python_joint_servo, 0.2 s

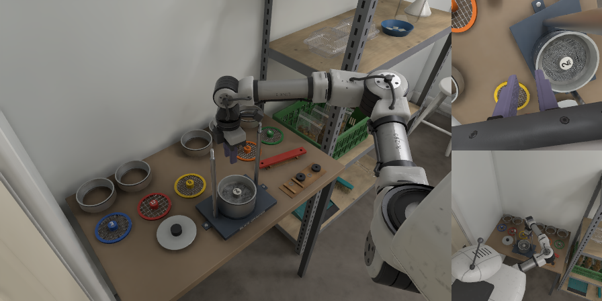R joints 54 105 -94 101 -77 86 -33, 744 -34 149, -2 -3 -100, -98 19 2, 24. Torso joints 676. Base. Camera 208 394 809, 58 -44 -68, -62 -79 -2
arm.servo_j([0.939, 1.825, -1.640, 1.763, -1.338, 1.493, -0.574])
arm.gripper.move(0.024)
torso.move(0.676)
base.move(0.000, 0.000, 0.000)

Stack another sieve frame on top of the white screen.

arm.servo_j([0.902, 1.797, -1.642, 1.635, -1.357, 1.514, -0.834])
